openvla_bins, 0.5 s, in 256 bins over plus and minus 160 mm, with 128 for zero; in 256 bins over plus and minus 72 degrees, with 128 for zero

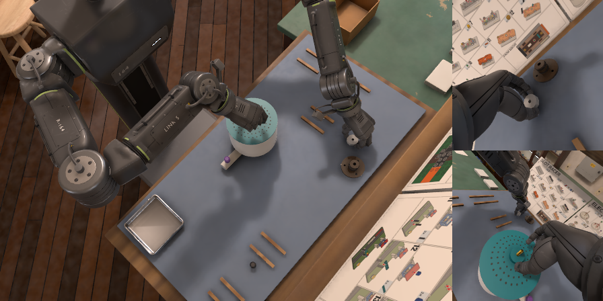R 65 -82 996, 17 21 96, 93 29 -22, 28, tips 12 11 104, 12 66 105, 6 36 61, -8 35 52, -19 34 46. L 349 -29 1085, 10 37 92, -73 -61 32, 25, tips 13 -18 105, 20 -55 106, 5 -56 106, -8 -34 56, -18 -32 50. Base. Camera 1904, -11 -37 -92

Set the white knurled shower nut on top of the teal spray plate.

146 176 58 128 128 128 82 128 130 128 128 128 128 128 128 129 128 128 129 129 126 130 127 127 126 128 128 128 25 129 118 125 128 130 127 128 130 126 128 128 126 128 128 126 128 128 128
